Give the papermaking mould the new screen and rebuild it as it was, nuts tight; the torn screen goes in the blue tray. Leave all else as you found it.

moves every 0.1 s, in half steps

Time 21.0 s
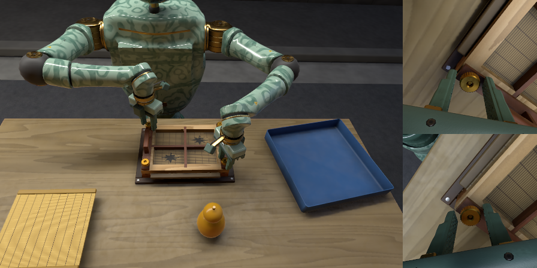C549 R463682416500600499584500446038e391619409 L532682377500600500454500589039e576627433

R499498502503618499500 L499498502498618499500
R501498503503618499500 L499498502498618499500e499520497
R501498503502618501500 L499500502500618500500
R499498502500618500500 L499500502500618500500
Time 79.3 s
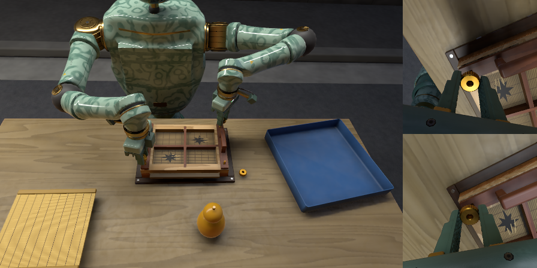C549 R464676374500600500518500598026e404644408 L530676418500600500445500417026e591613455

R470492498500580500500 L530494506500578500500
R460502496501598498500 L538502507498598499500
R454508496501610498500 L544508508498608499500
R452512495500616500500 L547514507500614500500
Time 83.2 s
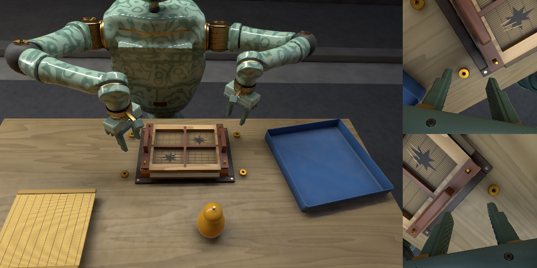C549 R456669385508600494442500419050e383612413 L540669414495600492421501561049e598623466

R539492567496580494500e519436517 L448490458493428506500
R536500563496580494500 L455504462492430503500
R534506558496578494500 L463514469492432503500
R525518543495572496500 L474528478494442504500
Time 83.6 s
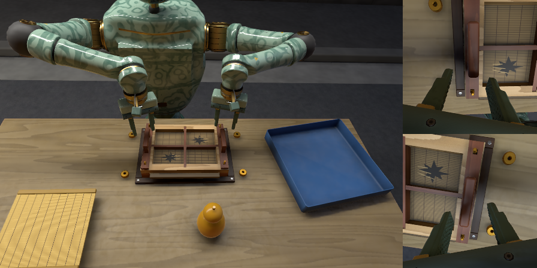C549 R463670398505599486406500465050e389599416 L530671406498599485401500513049e592617455

R517532531494562498500 L486540487495456502500
R511544520496544498500 L494550493496474500500
R504552510498528499500 L497552497497488501500
R500554504500514500500 L498550499500494500500
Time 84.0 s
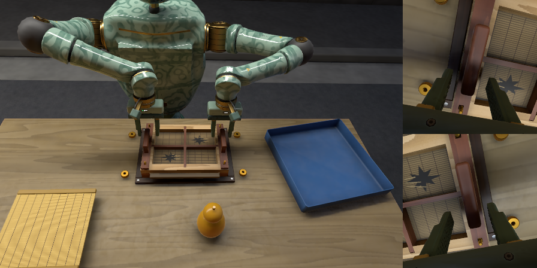C549 R465680402501598482400500495050e397596416 L529682405501599483400500495049e590620451

R500550500 L498542499500498500500
R500540500 L500532500
R499530502 L501522503
R499516502 L499514502
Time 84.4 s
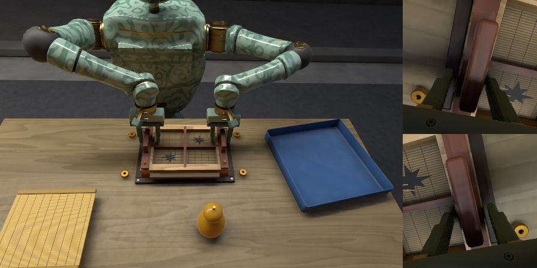C549 R465688402500598483400500496050e399601414 L529688404501599483400500495049e590624450

R500508500
L500502500
R500500500500500500464 L500500500500500500465
hold
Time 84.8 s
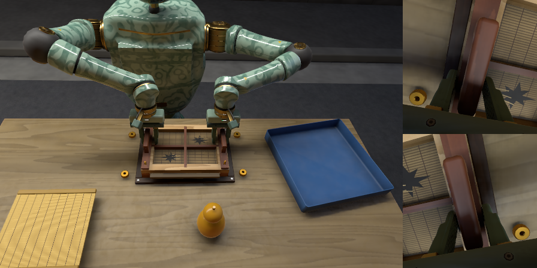C549 R465689401500598483400500495035e399602414 L529689404501599483400500495037e590624450

hold
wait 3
R501498503 L499496502
R501494503 L499494502
R502490501 L497488501
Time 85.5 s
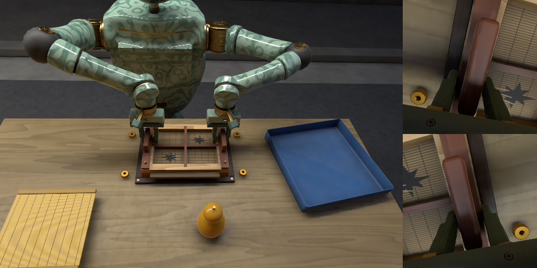C549 R465688402500598483400500496035e399602414 L529688404501599483400500495035e590624450

R500484500 L497484501
R499476502 L497476501
R501470503 L499470502
R502466501 L499466502
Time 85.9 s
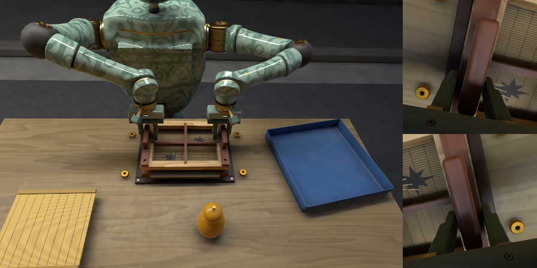C549 R464684402500598483400500496035e398599415 L529684404501599483400500495035e590622450

R502464501 L499466502
R500468500 L497468501
R501472503 L497472501
R501478503 L497480501
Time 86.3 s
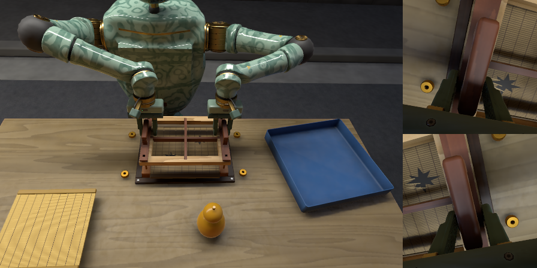C549 R464677402500598483400499496035e397596417 L529677404501599483400500495035e590619451

R502486501 L499486502
R502492501 L500492500
hold
hold
hold
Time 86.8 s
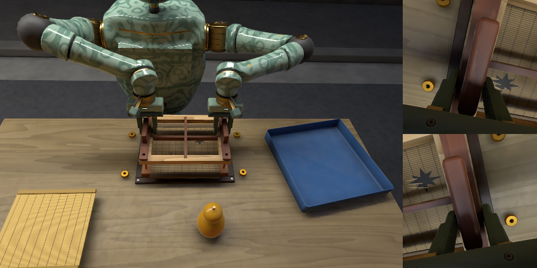C549 R465676402500598483400499496035e397595417 L529676404501599483400500495035e590618451

R496498500 L493498501
R489498500 L487498501
R478496500 L476496501
R468496499 L465496500
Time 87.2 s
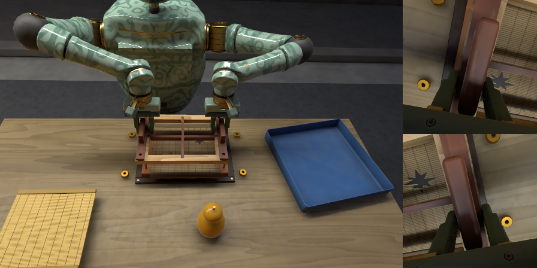C549 R462676401500598483400499495035e394595418 L527676404501599483400500495035e589617449

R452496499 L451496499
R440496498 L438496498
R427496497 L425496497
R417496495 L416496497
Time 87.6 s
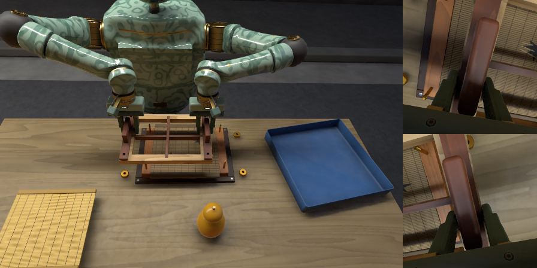C549 R447675401500598483400500495035e382595421 L512675403501599483400500495035e580613440

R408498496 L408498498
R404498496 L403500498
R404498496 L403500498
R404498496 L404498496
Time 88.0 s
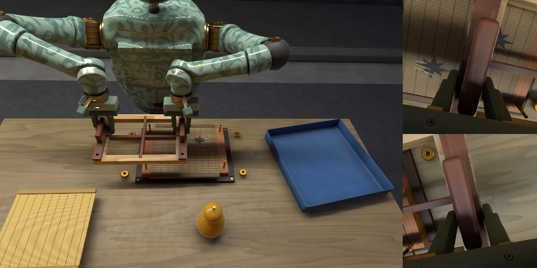C549 R429675400501598483400500495036e362599429 L494675403501599483400500494035e562609428

R404500496 L404498496
R402500495 L403496498
R401500497 L403496498
R403500498 L404496496
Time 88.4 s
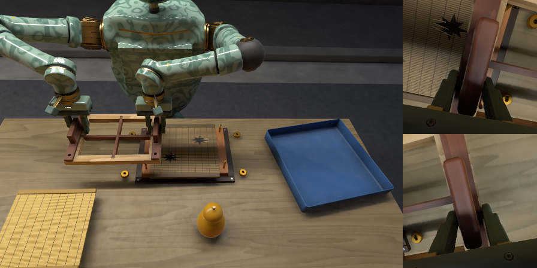C549 R408675399502598483400501495035e344607442 L472675402502599483400501494035e541606420

R404500496 L404496496
R405502494 L404498496
R406504497e461554557 L408500498
R408504496 L410500497
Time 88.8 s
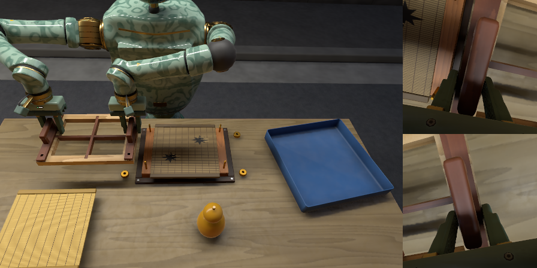C549 R387675398502598483400501495035e333619457 L452675401502599483400501494035e520606419

R415508496 L416504497
R425514497 L427510497
R440524498 L442522497
R455536498 L458532497
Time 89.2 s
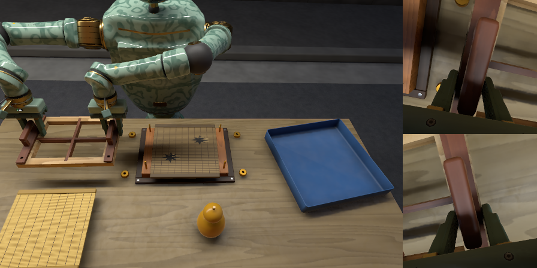C549 R370679397502598483400501494035e329627466 L434680400502599484400501494035e504611420

R470546498 L473542497
R483552499 L486548498
R492554499 L494550500
R497554501 L500548500
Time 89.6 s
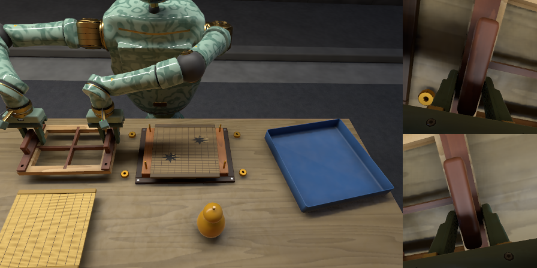C549 R367689397502598483400501495035e328630468 L431690400502599483400501494035e499618420

R498546499 L500540500
R498536499 L500530500
R500524500 L502518501
R499514502 L503510499
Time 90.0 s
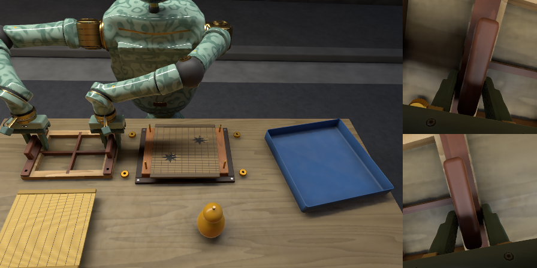C549 R367697396502598482400501494035e328631468 L431698400502598483400501494035e498623419

R499514502 L503506499
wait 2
R500512500 L502502501
R500508500 L502500501
R500506500 L499500502
R500502500 L499498502
hold
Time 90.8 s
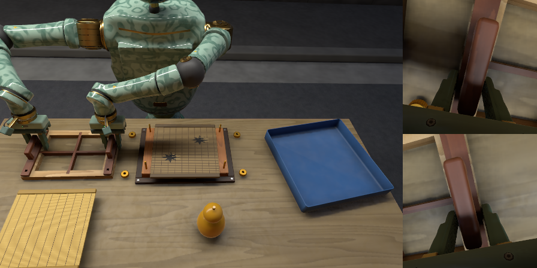C549 R367697396501598482400500494035e328631467 L431698400501598483400500494035e499623419

R500502500502502501514 L499500502500502500514
hold
hold
hold
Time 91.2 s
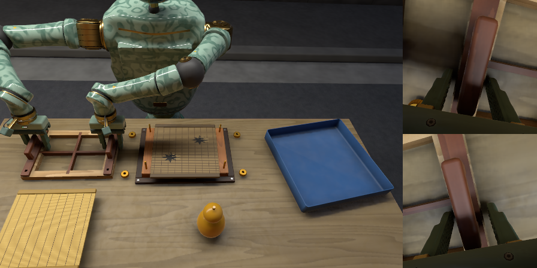C549 R367697396501598483400500495049e328631467 L431698400501598483400500495049e499623419

L502498501
hold
R502498501
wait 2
R502492501 L502490501
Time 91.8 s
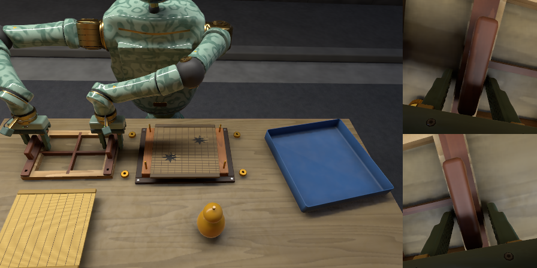C549 R367697396501599483400500495049e328631467 L431698400501598483400500495049e499623419

R500484500 L500478500
R499470502 L500462500
R501458503 L502448501
R503448497500498500500 L509440504500506500500
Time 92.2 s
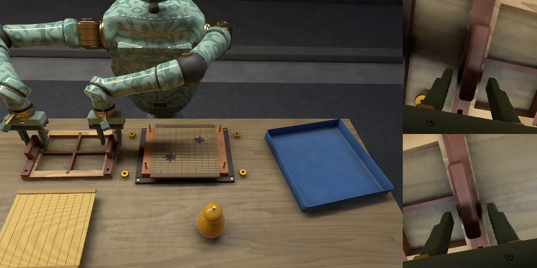C549 R367691396501598483400500495049e328630468 L431690400501598482400500495049e500618419

R507444490500492500500 L518438508502512501500
R515448480502482501500 L539448516503522499500e549474492
R526456470504472502500 L556460522503532499500e568484488
R536470457504462502500 L569476527505542498500
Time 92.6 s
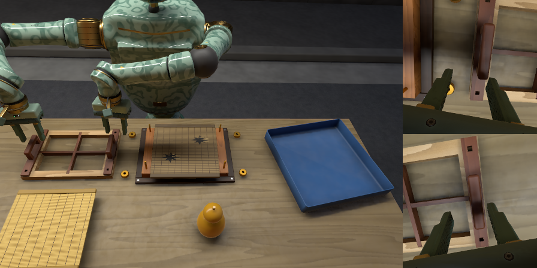C549 R370680392503599484402500482049e330626463 L438679403498599484401500511049e511612418

R540482445504454502500 L578488531507548499479
R543490440506448502500 L583496531507552499500
R545494441506446502479 L583500531506552496500
R544496443504446502500 L582498532506552496500
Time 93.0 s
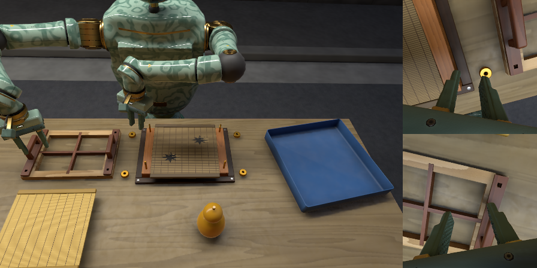C549 R378677381506599490413500451049e337620447 L454677409494599489410500543028e531614416

R542496442503446503500 L581498534506552496500
R542496442502446505500 L584498533504552495500e580524512
R542496442502446505500 L584500533505552493500e578524516
R539498443502448505500 L582502532505550493500e574522520
